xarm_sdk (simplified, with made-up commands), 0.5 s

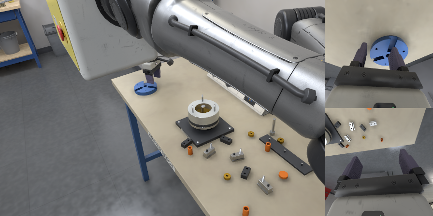R 283 -348 339, 0 0 -100, 0 -100 0, 94. L 304 444 53, 0 0 -100, -84 -54 0, 56. Base. Camera -140 -662 698, 32 75 -58, 88 -46 -11
right.set_servo_cartesian([282.8, -348.3, 338.5, 180.0, 0.0, 0.1])
right.set_gripper_position(850)
left.set_servo_cartesian([303.8, 443.8, 53.4, 179.9, 0.0, -57.0])
left.set_gripper_position(502)
base.move(0.0, 0.0, 0.0)

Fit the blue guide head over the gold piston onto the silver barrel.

left.set_servo_cartesian([303.4, 440.4, 36.8, 180.2, -0.3, -55.6])
base.move(0.0, -0.1, 0.0)
